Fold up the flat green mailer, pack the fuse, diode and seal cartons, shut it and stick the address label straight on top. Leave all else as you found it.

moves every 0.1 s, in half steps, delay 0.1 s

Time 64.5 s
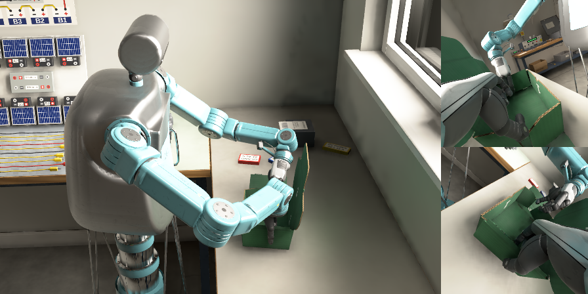C529 R534764584499599483507517598017t515525624i515571626m506543577e493697512 L533756625462587468493532595030t516484607i516421608m507457574e489718690

R500502500490500500500t502520494i503477493m500499497 L488468484489456528500
R500504498492500500500t502524492i503475492m500500497 L488482484487452532500
R500504500t502523492m500500497 L486490482487450532500
R500506498t502523493i503479493m500500497 L486492482487450532500
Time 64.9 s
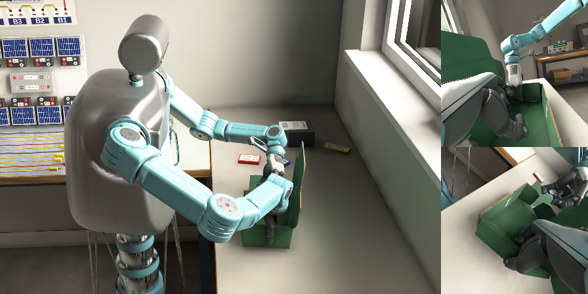C529 R534765584498597474507526596009t516530623i515564624m506543573e496696515 L531748620459575448456533583030t516484607i516421608m507457574e480723696

Rt502522493m500500497 L486492482487450532500e437524528
Rm500500497 L484494484487448532500
Rm500500497 L484494482487450530500
L484492482487450530500
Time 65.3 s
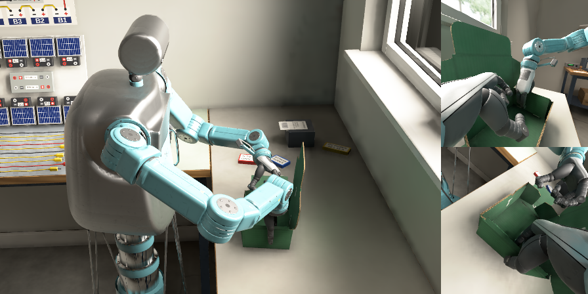C529 R534765583498597474507526596008t516531623i516564625m506543570e496696515 L528746616467560427422525557030t516484607i516421608m507457574e467728702

Rm500500497 L483492480487450532500
L481494480487450532500e434526486
L484492482489456528500e431532464
Rm500500497 L488492486491464522500e439530454
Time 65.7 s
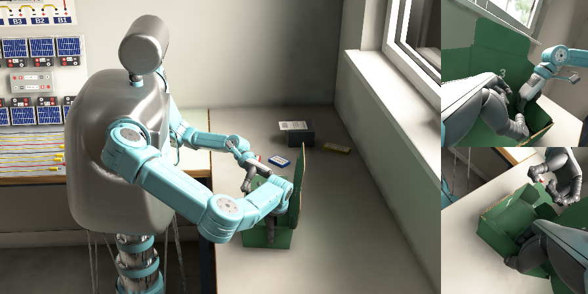C529 R534765583498597474507526596008t516531623i516564625m506544567e496696515 L525743611484547413403509523030t516484607i516421608m507457574e453733702

L492496490494474516500e455520461
L496500496496488508500e479510481
Rm500501498
hold
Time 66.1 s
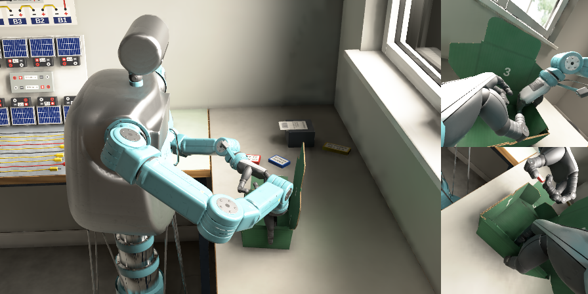C529 R534765583498597474507526596009t516531623i516564625m506544565e496696515 L524742610493542410400500508030t516484607i516421608m507457574e443737695

hold
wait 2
R498498500
R496498500 L498502500
hold
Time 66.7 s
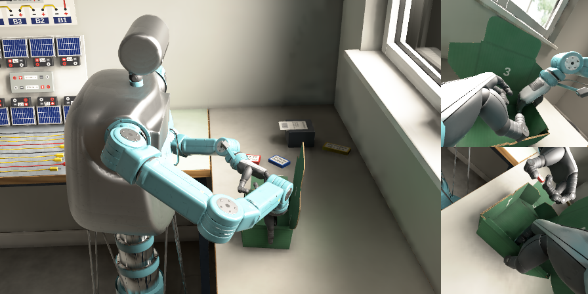C529 R534765583498597474507526596009t516531623i516564625m506545563e496696515 L524742610493542410400500508030t516484607i516421608m507457574e443737695

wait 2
Li500500501
Lt501504507i499495509
Lt502512514i498485516
Lt500521515i499480515
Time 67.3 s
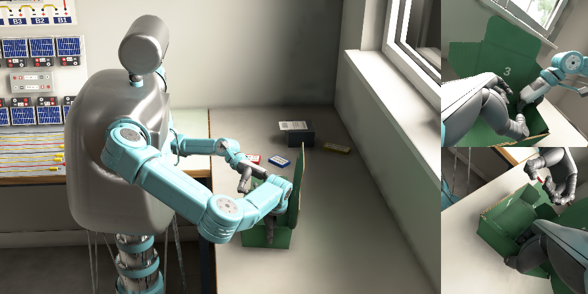C529 R533765583498597474507526596009t516531623i516564625m506545563e496696515 L523742610493542410400500508032t516485609i515420610m507457574e443737695

Lt498523509i501480507
Lt499516503
Lt499507500i501495499
Lt500503500
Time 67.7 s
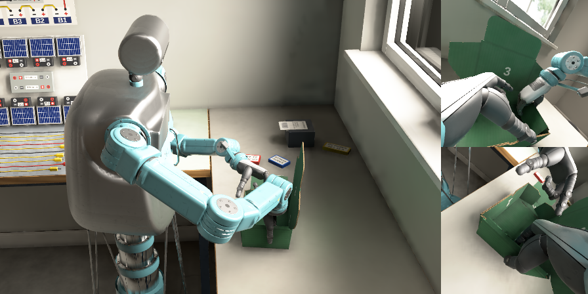C529 R533765583498597474507526596009t516531623i516564625m506545563e496696515 L523742610493542410400500508068t516509624i515396624m507457574e443737695

hold
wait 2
R500502500 L496498492508500498500t500496501i500510502
R500506500 L494498484514500498500
R500508500 L492498482514500498500t500494501i500509501
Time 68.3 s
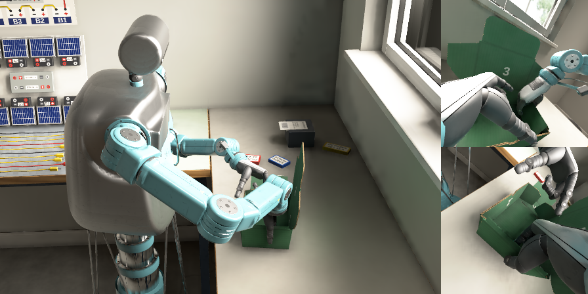C529 R533765583498597474507526596009t516531623i516564625m506545563e496696515 L523742609493544411400501508070t516511623i515396624m507457574e443738694

R500506500 L492498482514500496500t500493501i500505500
R500506500 L492498482514500496500i500504500
L492498484514500496500t499495500i500505500
Rt501522492i504477491m500500499 L492498484514502496500t499496500i500505500
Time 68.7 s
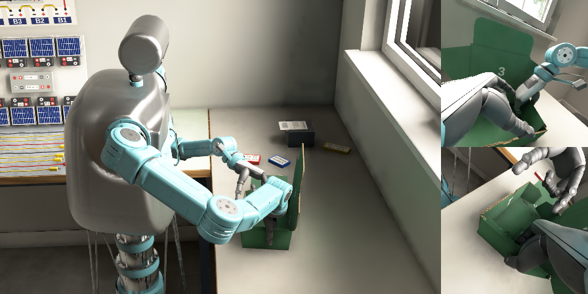C529 R533767583498597474507526596008t516532623i516564625m506545563e495697515 L521742606495554416400502508057t516504625i515407625m507457574e443739689

R500502500 L494498484516502496500i500504500
L494498482516500498500t500496500i500505500
L492498482514500498500i500505500
L492498482514500496500t500497500i500505500
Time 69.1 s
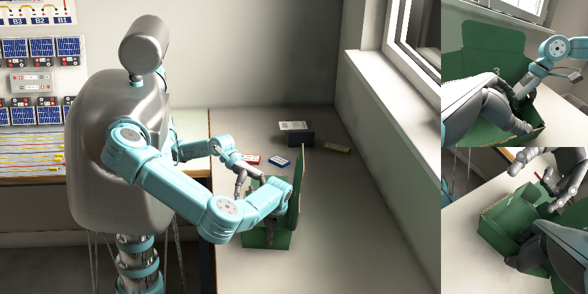C529 R533767583498597474508526596007t516532623i517563625m506545563e495697515 L520742602496563422400504509050t515499625i515412625m507457574e444740685

L492500482514500496500t500497500i500505500
L492500482514500498500t500497500i500505500e510500484
L492498482514500498500t500497500i500505500e516498490
L494498482514500496500t500497500i500505500e520498491
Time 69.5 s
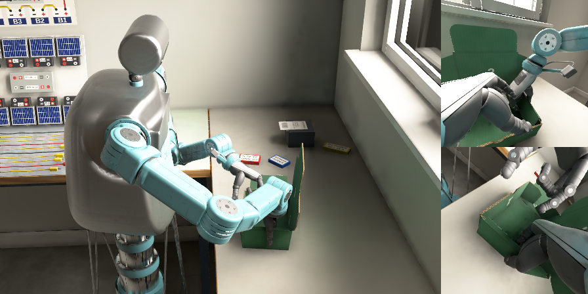C529 R533767583498597474508526596007t516532623i517563625m506545563e495697516 L518742598498571430401506509042t515495625i515419625m507457574e445741680

L494500482514502496500t500497500i500505500e520500491
L496502482514502498500t500497500i500505500e522500489
L496504482512500498500t500497500i500505500e522498489
L498504482512500498500t500496500i500505500e522498491
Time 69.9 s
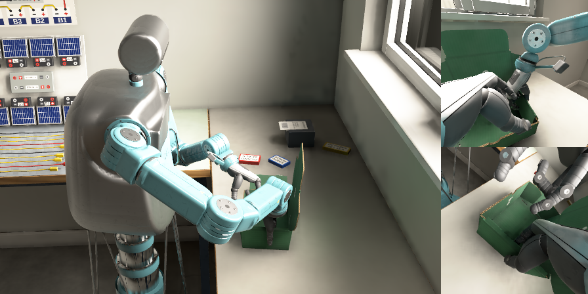C529 R533767583498597474508526596007t516532623i517563625m506545562e495697516 L517743595499578438401508511036t515492625i515425626m507457574e450740678

L498504484512500498500t500496500i500505500e524496489
L498504484512500498500t500496500i500505500e524496489
L500506482510500498500t500495500i499505500e524496489
L500506482510500498500t500495500i500505500e524496489
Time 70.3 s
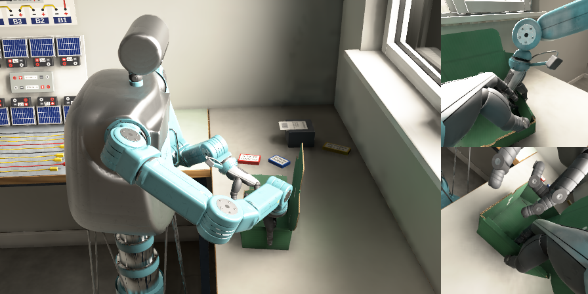C529 R533767583498597474508526596007t516532623i517562625m506545562e495697516 L516744591501583445401509511029t515488625i516431626m507457574e455740676

L502508484510498498500t500494500i500506500e522494489
L502508484508498500500t500494500i500506500
L504508486508500500500t500494500i500506500
L504510486508500500500t500494500i501506500
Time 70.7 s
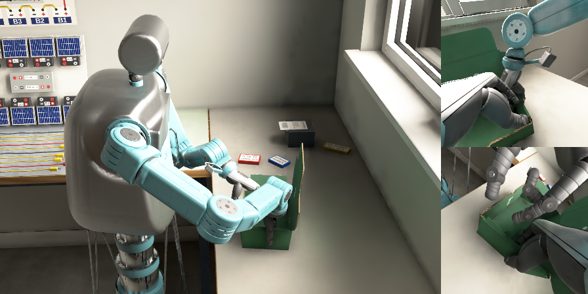C529 R533767583498597474508526596007t516532623i517562624m506545562e495697516 L516746588502587450401509511020t515482625i515437626m507457574e459739673

L504510484508500498500t500494500i501506500
L502508484508500498500t500494500i501506500
Rt502522492 L502508486508500500500t500494500i501506500
L502506492t500494500i501506500
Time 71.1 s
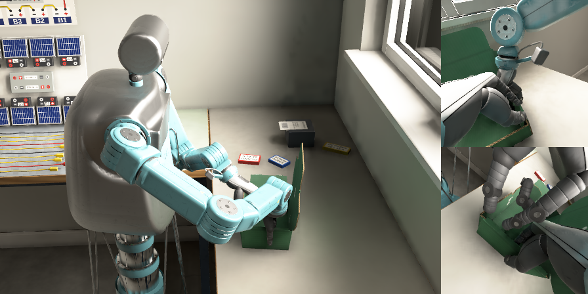C529 R533767583498597474508526596007t516532623i517562624m506545562e495697516 L517748585503590456401509511009t515474625i516444626m507457574e461738669

Lt500494499i500504499
Lt500494499
Lt500494500
Rt502521492i502480492
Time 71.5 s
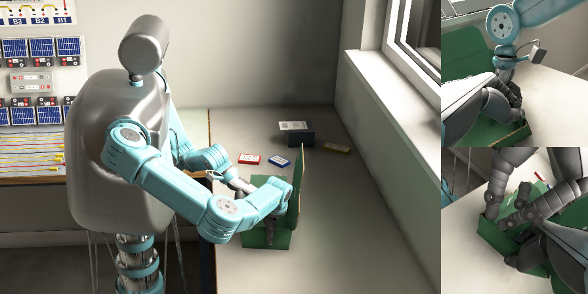C529 R533767583498597474508526596007t516532623i517562624m506545562e495697516 L517748584503590457401509512000t515467624i517449625m507457574e461738667

Rt502519493i502481493 L504506500500498508500t500496500
Rt502518494i502483494 L506512502502498514500t500495500
Ri502483494 L504514500502498510500t500495500
Rt501517495i501484495 L500514500t500495500
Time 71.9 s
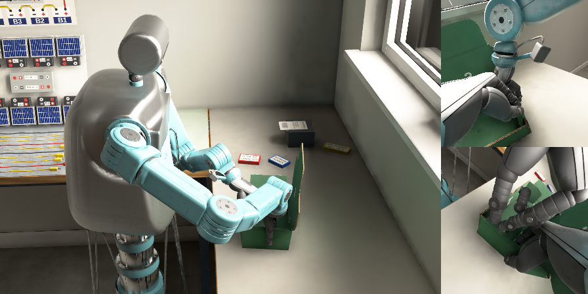C529 R533767583498597474507526596007t517532623i517563625m506545562e495697516 L518750584499591458401503511000t516463624i517449625m507457574e462738666

R500504498t501516495 L498514500t500498499
L500520502t500494498i501506498m500500499
R502506498i503485495 L502524500t500488495i502513495m500500497
R502508498 L502526500t500482493i503519492
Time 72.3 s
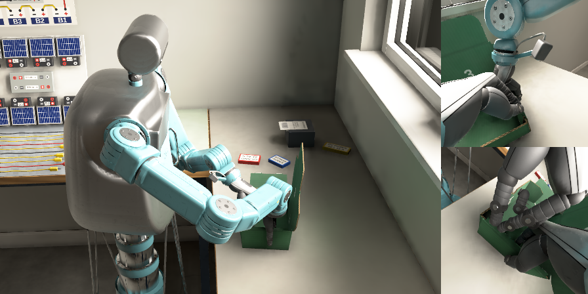C529 R533767583498597474507526596006t516532623i515562625m506545562e495697515 L518751584498590457401502510000t517460624i517448625m507457574e462738666

L502526502t499481493i503518492m500500497
Ri501490496 L504526502t499483493i503517493m500500497
Rt502516495i501491497 Li502516493m500500497
Rt502516495 Lm500500497
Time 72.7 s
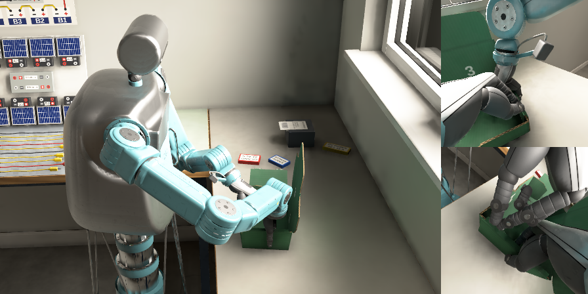C529 R533768582498597474508526596001t516534623i517555623m506545562e495697515 L517751584498590457401502511000t520460624i518451625m507457570e461738667

Ri501493498 Li503515493m500500497
L502524502t498483492i503514493m500500497
Rt502513496i501494498 Lt498485493i503512494m500500497
Rt501512496i500496498 L502524504t497488494i502510495m500500497
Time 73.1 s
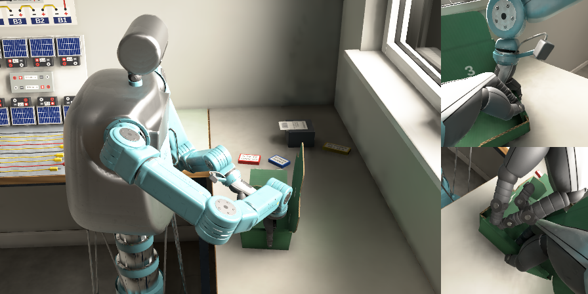C529 R533768582498597474508526596001t516535623i517555623m506545562e495697515 L517751584497590457401502511000t520460624i517451625m507456566e461738667

R500502504t501510497i500497499 L500522506t496492497i500506497
R500502500i500497499 L496516506t497490497m500499498
R502504498 L496518508i499507498
Rt502509498 L498518508502500502500
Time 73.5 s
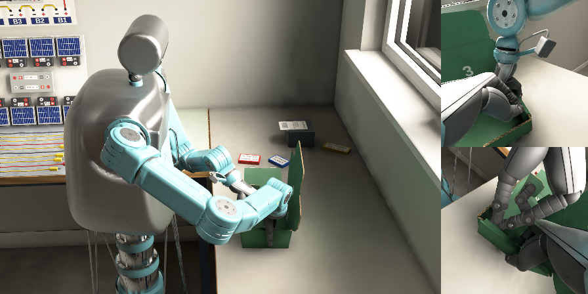C529 R533768583498597475507526596001t516536623i516557624m506545562e495697515 L518752585498590457401503510000t518461623i517451624m507456563e461738668

Lt499489497m500499500
R500504498 L500504502i502510496
L500502502
Li502510496
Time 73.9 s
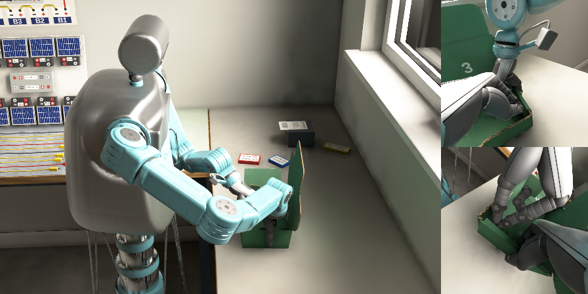C529 R533768583498597474507526596001t516536623i516557624m506546562e495697515 L517755586497591458401502510000t517460624i517450625m507455563e460739669

Rt502508498 Lt500489497i502511496
hold
hold
L502498504t499497499i500504499m500500499
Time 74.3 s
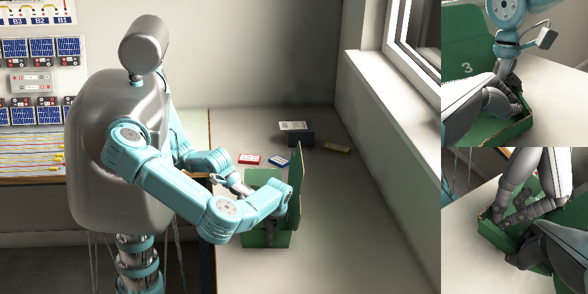C529 R533768583498597474507526596001t516536623i516557624m506546562e495697515 L517755587497591458401502510000t517459624i518449626m507455563e460739669

L504492508m500501502
L504486508i500503499m500501503
L502480502m500501504
L500480494t499497498m500500503
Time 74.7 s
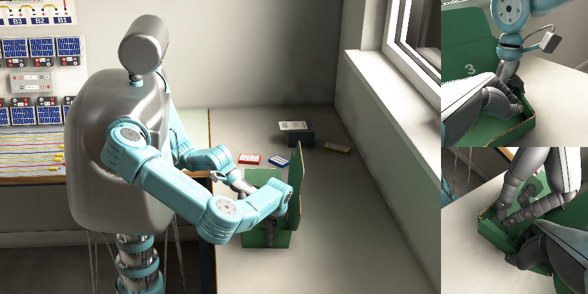C529 R533768583498597474507526596001t516536623i516557624m506546562e495697515 L518753588497591458401502510000t516460625i517449626m507456564e460738669

Ri500498499 L500482490m500500502
L500490488i500503499
L500496488m500500501
Ri500497500
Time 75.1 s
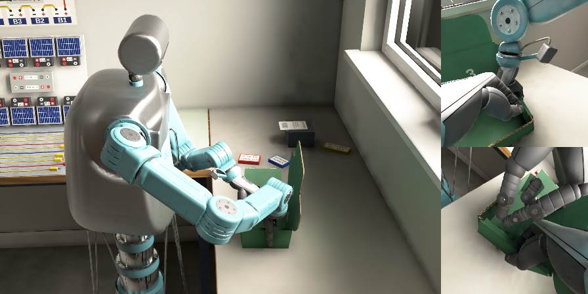C529 R533768583498597474507526596001t516536623i516557623m506546562e495697515 L518749586497591458401502510000t516461624i517449626m507456567e462738667

hold
hold
hold
R500504500496502500500 L500500500500492500500
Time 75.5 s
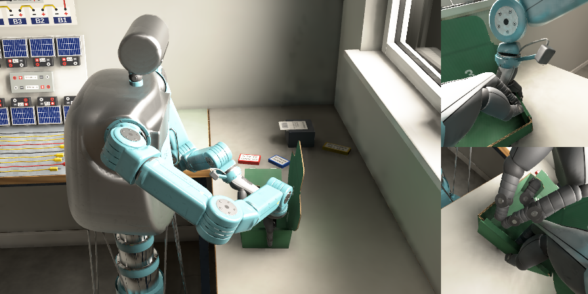C529 R533768583498597474507526596001t516536624i516557624m506546562e495697515 L518749585497591458401502510000t516460624i517449626m507456568e462738666

R500504500492502500500t502508497 L500500500500486500500
R500504500490500500500 L498500496e498500492
R500506500490500500500 L498504494
R502506502492500500500 L502506496
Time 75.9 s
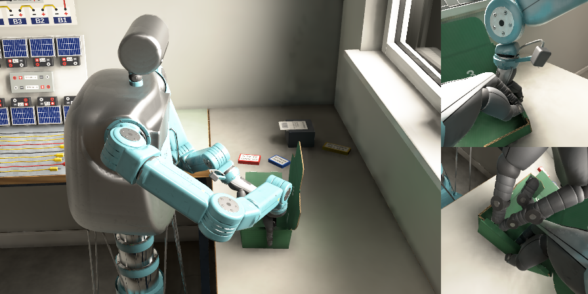C529 R533768583498595469507531595001t516536623i516557624m506546562e496697517 L518749585500591458400502504000t516460624i517449626m507456568e461738665

R500504502494500500500 L500506498
R500504500496500500500i500498499
hold
hold
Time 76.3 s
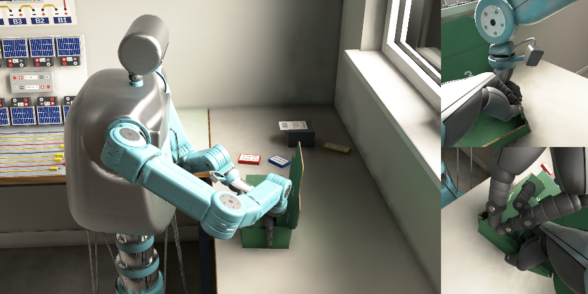C529 R533768583498594465507535593001t516536623i516557624m506545562e498696519 L518750585500591458400502504000t516460624i517449626m507456568e461738665

hold
L502506500
L502512502500502500500
L500514502
L498518504t499495498i501504498
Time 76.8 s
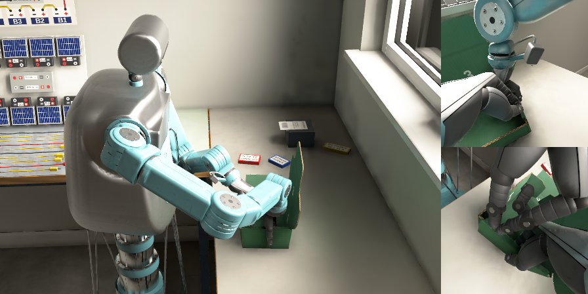C529 R533768583498594465507535593001t516536623i516557624m506545562e498696520 L518751585500590457400502505000t517460624i517449626m507456568e461738665

L498522504t499492497i501508496m500500499
L498526504t499491497i502510496m500500498
L500528504t499491497m500500497
L500528506i501511496m500500497
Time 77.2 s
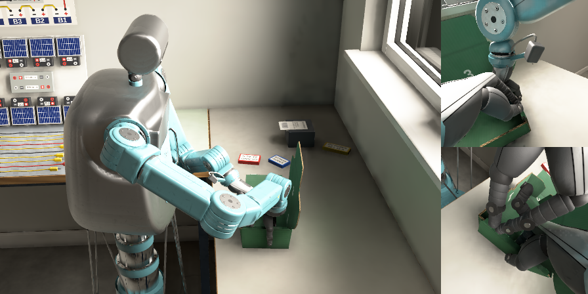C529 R533768583498594465507535593001t516536623i516557624m506545562e498696520 L517751585500590456400503505000t518459623i518449625m507456566e460738666

L500528504t498491497
Lt498491498m500499498
hold
Lt500490498i502512496
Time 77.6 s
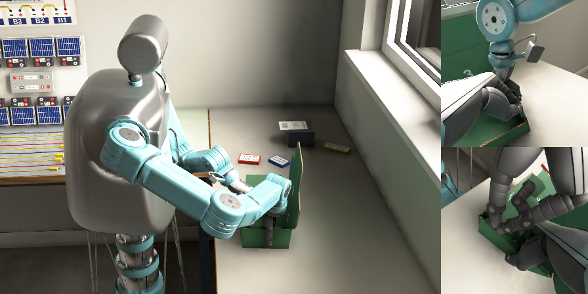C529 R533768583498594465507535593001t516536623i516558624m506545562e498696520 L517751585500590456400503505000t517459623i517449625m507456564e460739667

hold
Rt501506498
Rt500502500i500499500
Rt500499500i500501500
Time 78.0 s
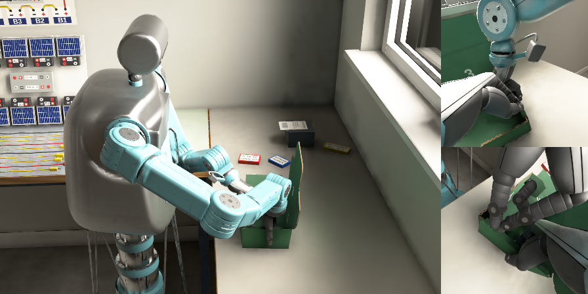C529 R533768583498594465507535593001t516536623i516558624m506545562e498696520 L517751585500590456400503505000t519458624i517448626m507455563e460739667

Rt500499500i500502500 L502528500504500502500
Rt501498500i500502500
Ri500503500
Rt501498500
Ri500502500
